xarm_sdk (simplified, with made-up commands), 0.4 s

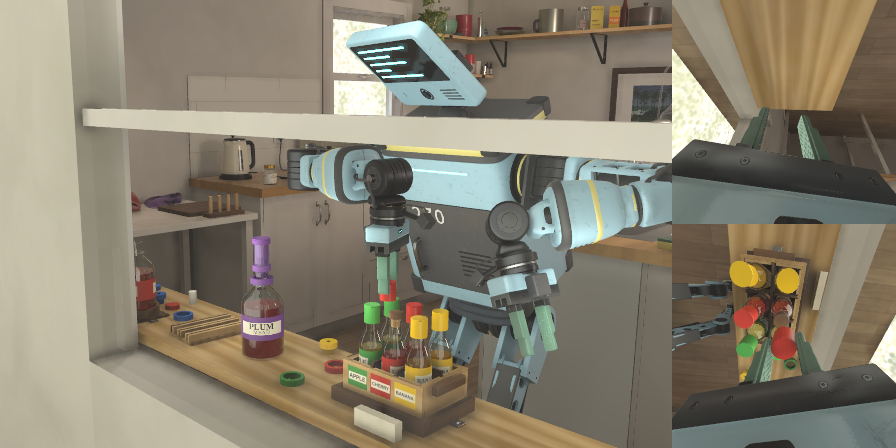R 452 118 248, -1 1 -100, 94 34 0, 31. L 433 428 202, 11 40 -91, -96 27 0, 42. Base. Camera 1441 967 599, -70 -70 -18, -71 71 0
right.set_servo_cartesian([451.5, 118.0, 248.4, -179.8, -0.9, 109.7])
right.set_gripper_position(240)
left.set_servo_cartesian([432.9, 427.8, 201.8, 180.0, 24.2, -105.4])
left.set_gripper_position(323)
base.move(0.0, 0.0, 0.0)

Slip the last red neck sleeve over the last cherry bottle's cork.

right.set_servo_cartesian([448.1, 124.6, 238.4, -179.8, -1.0, 109.7])
right.set_gripper_position(224)
left.set_servo_cartesian([432.8, 427.9, 201.4, 179.9, 24.2, -105.4])
left.set_gripper_position(327)
base.move(0.0, -0.1, 0.0)
